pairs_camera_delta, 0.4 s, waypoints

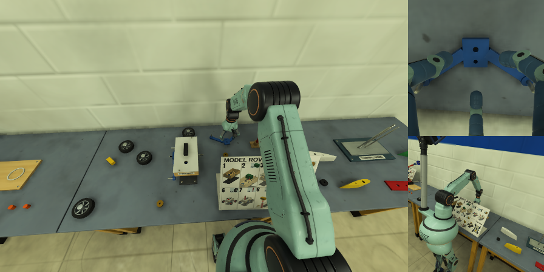R 153 0 906, -1 62 78, -94 -26 20, 63, tips 0 -39 146, 34 20 147, -35 20 147. Base. Camera 767, 0 -62 -78

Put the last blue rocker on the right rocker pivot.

position x=+1 y=+32 z=+34 rotation rx=+0.5 ry=+0.3 rz=-0.3 thumb thumb_x=+0 thumb_y=+0 thumb_z=-1 index index_x=+0 index_y=+0 index_z=+0 middle middle_x=+0 middle_y=+0 middle_z=+0 | base forward=+0 left=+0 turn_left=+0.0
